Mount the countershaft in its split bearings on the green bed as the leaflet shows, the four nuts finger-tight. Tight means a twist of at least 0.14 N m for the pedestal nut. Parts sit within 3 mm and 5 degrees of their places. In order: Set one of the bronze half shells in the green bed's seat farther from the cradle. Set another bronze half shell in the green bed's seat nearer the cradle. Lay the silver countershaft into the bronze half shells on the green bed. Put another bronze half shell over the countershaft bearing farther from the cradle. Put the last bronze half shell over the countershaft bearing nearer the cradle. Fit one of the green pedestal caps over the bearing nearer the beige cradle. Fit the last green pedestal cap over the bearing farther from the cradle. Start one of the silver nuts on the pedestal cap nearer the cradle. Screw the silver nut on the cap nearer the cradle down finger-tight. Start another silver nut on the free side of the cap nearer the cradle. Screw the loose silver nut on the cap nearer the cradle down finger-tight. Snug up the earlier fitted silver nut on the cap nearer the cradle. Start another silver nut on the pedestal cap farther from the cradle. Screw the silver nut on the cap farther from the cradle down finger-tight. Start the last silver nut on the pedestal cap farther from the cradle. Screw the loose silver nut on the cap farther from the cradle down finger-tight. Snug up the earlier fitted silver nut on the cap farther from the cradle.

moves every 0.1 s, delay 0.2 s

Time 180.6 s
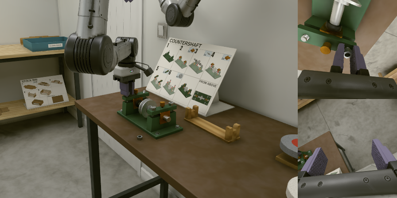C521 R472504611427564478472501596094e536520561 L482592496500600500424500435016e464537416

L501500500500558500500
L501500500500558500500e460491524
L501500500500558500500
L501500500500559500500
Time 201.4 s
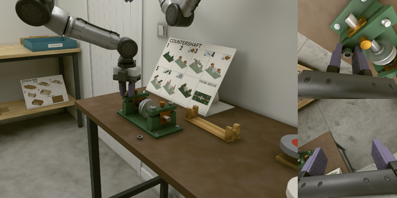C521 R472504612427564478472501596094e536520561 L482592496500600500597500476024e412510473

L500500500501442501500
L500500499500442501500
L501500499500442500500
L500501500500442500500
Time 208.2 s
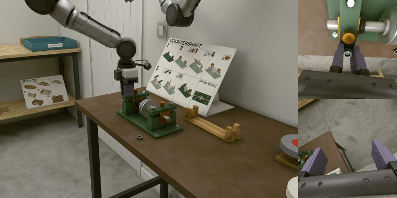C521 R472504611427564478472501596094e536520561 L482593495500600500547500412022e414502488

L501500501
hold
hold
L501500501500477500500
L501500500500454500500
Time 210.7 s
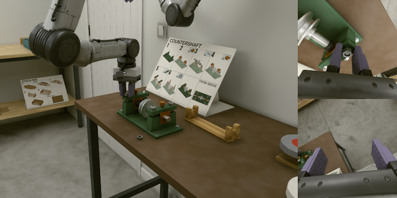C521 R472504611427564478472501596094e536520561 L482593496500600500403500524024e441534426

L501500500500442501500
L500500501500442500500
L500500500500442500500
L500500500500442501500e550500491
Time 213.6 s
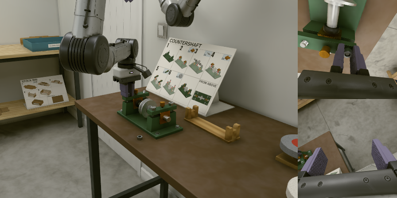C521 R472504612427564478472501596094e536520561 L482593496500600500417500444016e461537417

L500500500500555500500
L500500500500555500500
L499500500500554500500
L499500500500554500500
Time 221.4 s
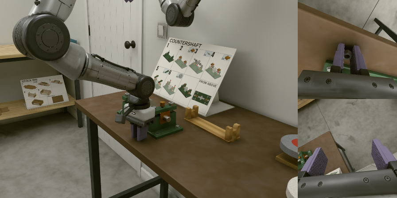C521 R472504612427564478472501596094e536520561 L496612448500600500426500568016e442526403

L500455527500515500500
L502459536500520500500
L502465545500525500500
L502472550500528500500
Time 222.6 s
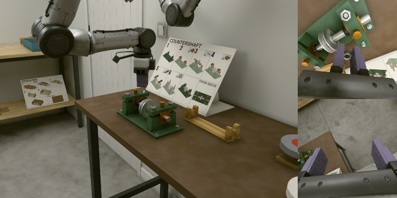C521 R472504612427564478472501596094e536520561 L497584500500600500518500598016e433531447

L500513508
L500505502
hold
hold
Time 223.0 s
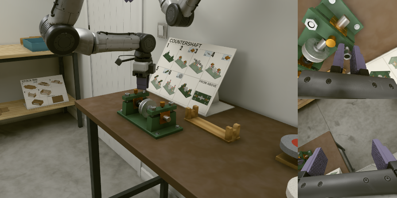C521 R472504611427564478472501596094e536520561 L497589508500600499533501594016e434531458

hold
L501501500
L501502499
L501503499
L500503499500501500500
L500504500
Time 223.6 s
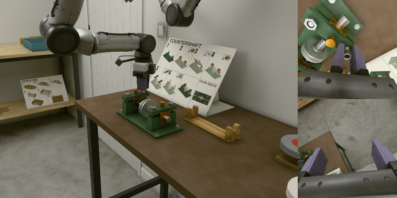C521 R472504612427564478472501596094e536520561 L498590508500600500533500594016e434531458

L500504500
hold
L500501500500503500500
L501500500500518500500
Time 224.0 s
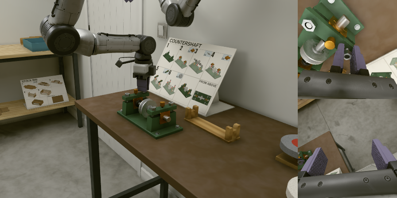C521 R472504612427564478472501596094e536520561 L498591508500600500534500594016e435531458

L501500501500535500500
L501500501500545500500
L502500501500547500500
L502500501500546500500
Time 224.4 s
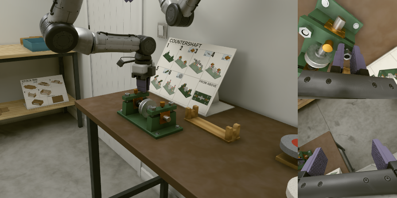C521 R472504612427564478472501596094e536520561 L498592508500600500556500583016e432529462

L502500501500546500500
L502500500500547500500
L502500500500547500500
L503500500500547500500
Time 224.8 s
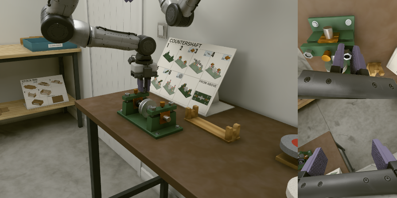C521 R472504611427564478472501596094e536520561 L498592508500600500595500531016e428523474

L503500500500546500500
L503500499500546500500
L503500499500547500500
L502500499500547500500
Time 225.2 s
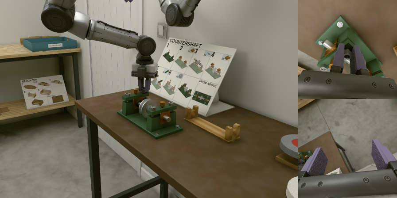C521 R472504611427564478472501596094e536520561 L499592508500600500594500465016e427515486

L502500499500543500500
L502500499500528500500
hold
hold
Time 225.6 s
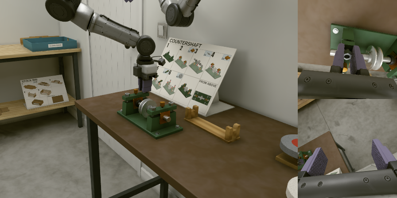C521 R472504612427564478472501596094e536520561 L499592508500600500553500415016e428507498

hold
L501500500500500500510
L501500500500500500508
L501500500500499500500
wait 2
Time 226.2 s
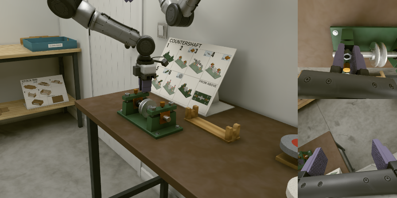C521 R472504612427564478472501596094e536520561 L499592508500600500544500410016e429505500

hold
L499500500
L497500499
L496499498500488500500
L497499499500465500500
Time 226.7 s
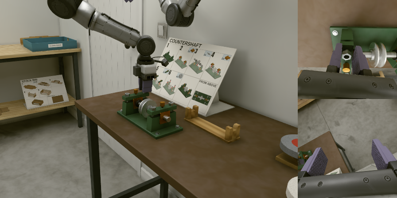C521 R472504611427564478472501596094e536520561 L500592508500600500544500410024e429506500

L499500499500448500500
L500501499500442500500
L500500500500442500500e499527460
L500500500500442500500
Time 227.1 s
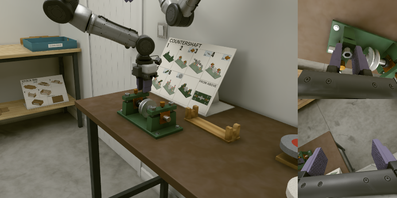C521 R472504611427564478472501596094e536520561 L499591507500600500577500436024e426511492

L500500500500442500500
L500500500501441500500
L500501500500441501500
L500501499500442500500
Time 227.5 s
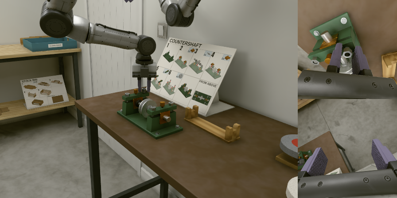C521 R472504611427564478472501596094e536520561 L499591507500600500599500514024e427521476

L500500500500442500500
L500500500500442500500
L501500500500442501500
L500500500500442501500
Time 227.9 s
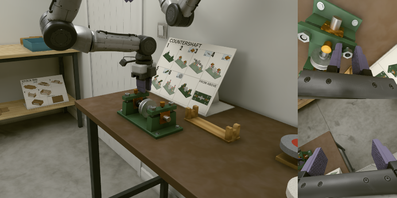C521 R472504611427564478472501596094e536520561 L498591507500600500555500583024e432529462

L500500500501442500500
L500500500501442500500
L501500500500441500500
L501500500500441500500
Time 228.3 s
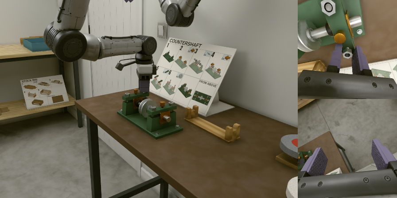C521 R472504612427564478472501596094e536520561 L498591507500600500476500597024e442535449

L501500500500442500500
L500500500500442501500
L500500501500442501500
L500500500500442500500
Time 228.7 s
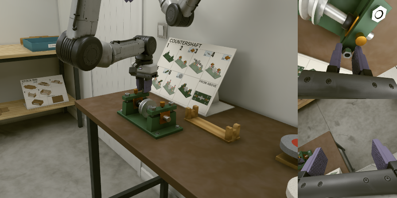C521 R472504611427564478472501596094e536520561 L499591507501600500411501546024e456539438

L500500500500442500500
L501500500500442500500
L501500500500442501500
L500500500500441501500e548493491
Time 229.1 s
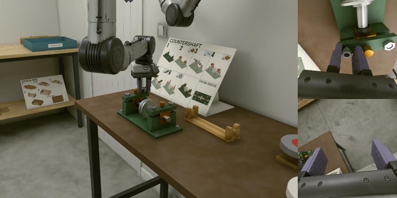C521 R472504611427564478472501596094e536520561 L498591507501600500406501465024e474541429

L500500501500441501500
L500500501501442501500
L501500500501442500500e549486501
L501500500500442500500e533490502
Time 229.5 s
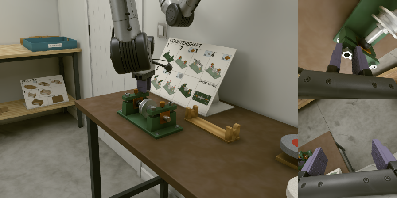C521 R472504611427564478472501596094e536520561 L498592507500600500464500407024e494538426

L500499501500455501500e515495502
L499499500500477501500
hold
hold
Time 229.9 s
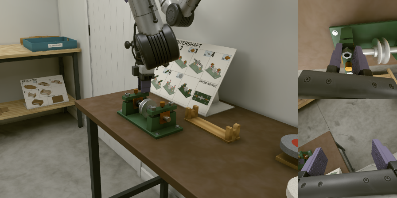C521 R472504612427564478472501596094e536520561 L499592507500600500539500408024e509534427

L500500501500500500476
hold
hold
hold
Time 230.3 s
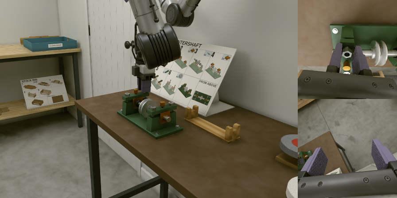C521 R472504611427564478472501596094e536520561 L498591507500600500545500411024e509534427

hold
hold
L501500500500513500500
L501500500500535500500e468511496
L501500500500552500500
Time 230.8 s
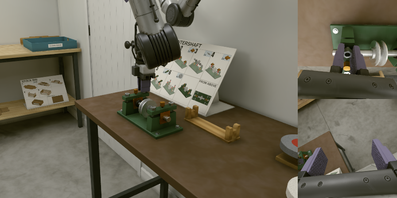C521 R472504611427564478472501596094e536520561 L498591507500600500545500410016e509534427

L501500500500558500500
L501500500500558500500e448510504
L501500500500558500500
L501500500500558500500
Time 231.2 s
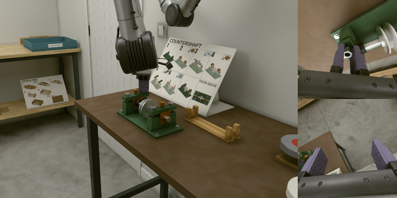C521 R472504612427564478472501596094e536520561 L498592507500600500483500401016e493538426

L501500499500558500500
L501500499500559500500e452500518
L501500499499559500500
L500500499499558500500
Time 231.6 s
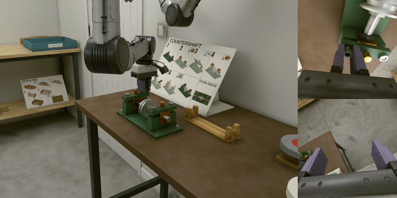C521 R472504612427564478472501596094e536520561 L499592507500600501416500446016e473541430

L500500499500558500500
L500500499500558500500
L500500499500558500500
L500500499500558500500
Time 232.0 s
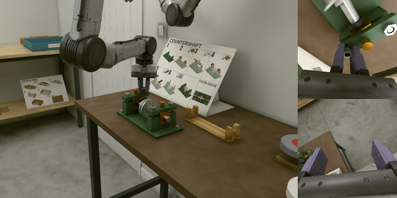C521 R472504612427564478472501596094e536520561 L499592507500600500404500527016e455539438

L500500499499559500500
L500500499500559500500
L500500499500558500500
L499500500500558501500
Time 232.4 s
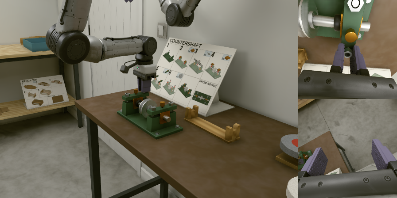C521 R472504612427564478472501596094e536520561 L499592507500600500456500590016e442535449

L499500500500558501500
L500500500500559500500e482480537
L500500500500559500500
L500500500500558500500
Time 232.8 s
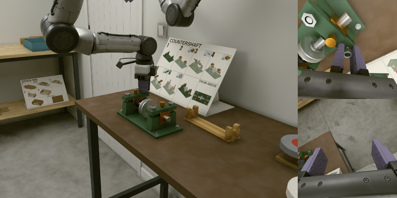C521 R472504612427564478472501596094e536520561 L499592507500600500537500593016e432529462

L500500500500558500500
L500500500500558500500
L500500500500559500500
L500500501500559500500
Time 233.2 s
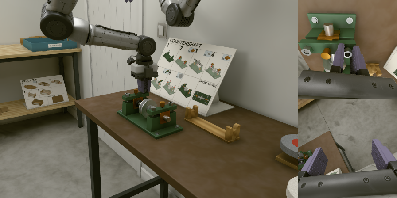C521 R472504612427564478472501596094e536520561 L499592507500600500594500535016e427520477

L500500501500559500500
L501500500501558500500
L501500500501558500500
L501500500500546500510
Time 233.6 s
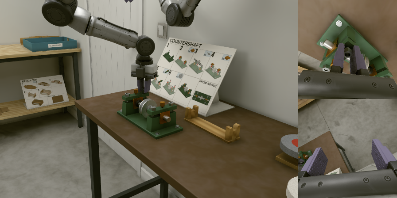C521 R472504612427564478472501596094e536520561 L499592507500600500588500453016e426510492

L501500500500524500508
hold
hold
hold
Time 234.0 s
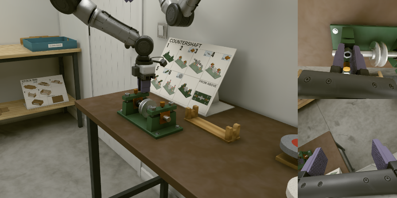C521 R472504612427564478472501596094e536520561 L498592507500600500545500411018e430502504

hold
hold
hold
hold
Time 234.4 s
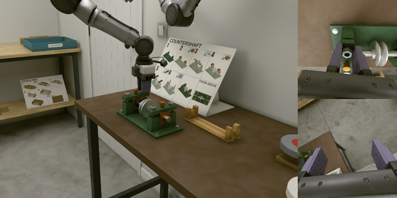C521 R472504611427564478472501596094e536520561 L498592507500600500545500410024e430502504

hold
L500500500500477500500
L500500500500454500500
L499500499500442500500
L500500500500442500500e493528460
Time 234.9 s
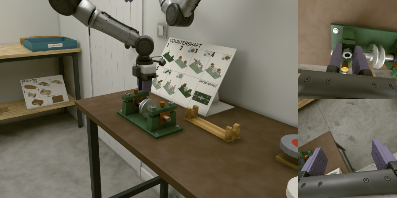C521 R472504612427564478472501596094e536520561 L499592507500600500562500422024e429503502

L500500501500442500500
L500501500500442500500
L500501500500441500500
L500500500500441501500
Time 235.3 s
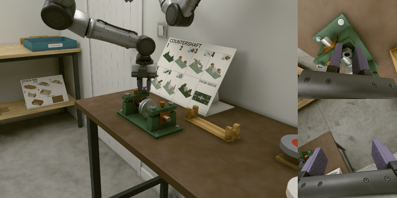C521 R472504611427564478472501596094e536519561 L499592507500600499600500493024e426514487

L500500500501442501500
L500500500501442500500
L500500499500442500500
L500500500500442500500
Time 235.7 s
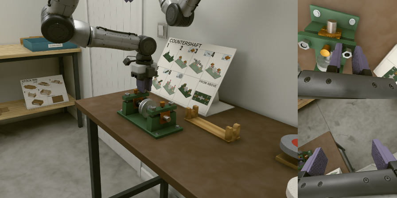C521 R472504612427564478472501596094e536519561 L499592507500600500572500570024e429523472

L501500501500442500500
L500501500500441500500
L500500500500441501500
L500500499500442501500
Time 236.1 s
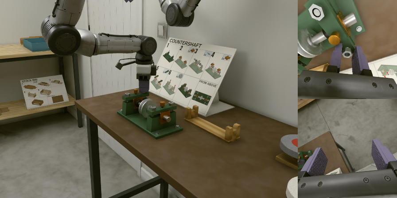C521 R472504611427564478472501596094e536519561 L499592507501600499496501600024e435531458

L501500500501442500500
L500500500501442500500
L500500500500442500500
L500500500500442500500
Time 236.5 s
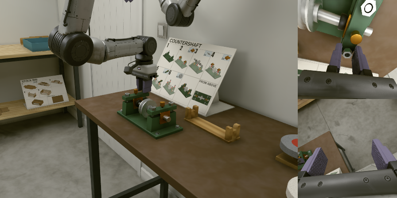C521 R472504611427564478472501596094e536519561 L499592507500600500423500564024e446537445

L500500500500442500500
L501500500500442501500e539505480
L501500501500441501500
L500500501500442500500
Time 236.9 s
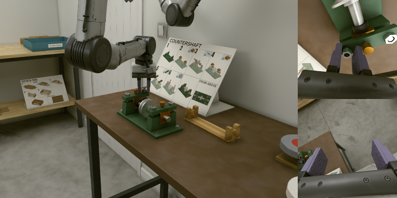C521 R472504611427564478472501596094e536519561 L498592507501600500401501486024e461540434

L500500500500442500500
L500500500500442501500
L501500500500442501500e549492492
L501499500501442501500
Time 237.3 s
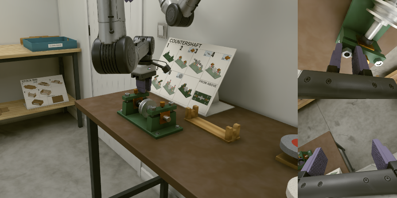C521 R472504611427564478472501596094e536520561 L498592507501600500445500417024e480540428

L500499500501442501500
L501500501500445500500e547487503
L500500501500465500500
hold
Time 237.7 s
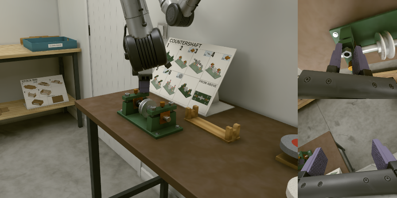C521 R472504611427564478472501596094e536519561 L499592507500600500524500403024e501536426

L499500500500498501500
L501500500500500500476
hold
hold
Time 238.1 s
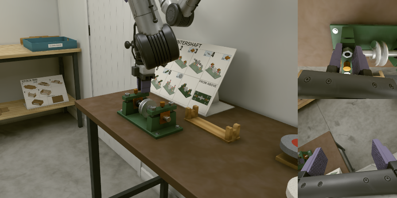C521 R472504611427564478472501596094e536520561 L498592507500600500545500411024e508534427

hold
hold
hold
L500500500500504500500
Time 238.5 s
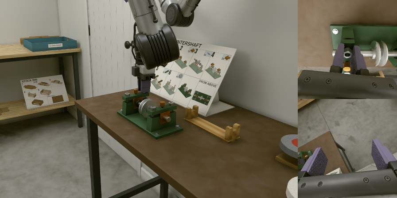C521 R472504612427564478472501596094e536520561 L498592507500600500544500410016e508534427

L500500500500523500500
L500500500500545500500
L500500500500556500500e450514499
L500500500500558500500
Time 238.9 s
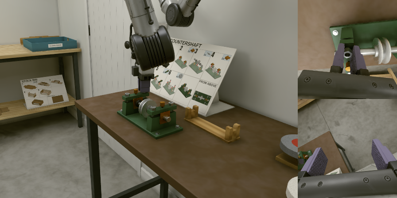C521 R472504611427564478472501596094e536520561 L498592507500600500524500403016e506535426

L500500500500558500500
L500500500500559500500e448506510
L500500500500559500500
L500500500500558500500
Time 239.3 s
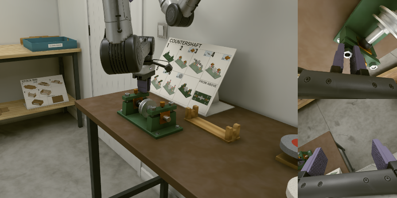C521 R472504612427564478472501596094e536520561 L499592507500600500445500417016e485540427

L500500500500558500500
L500500500500558500500
L500500500500559500500e457495524
L500500499500559500500
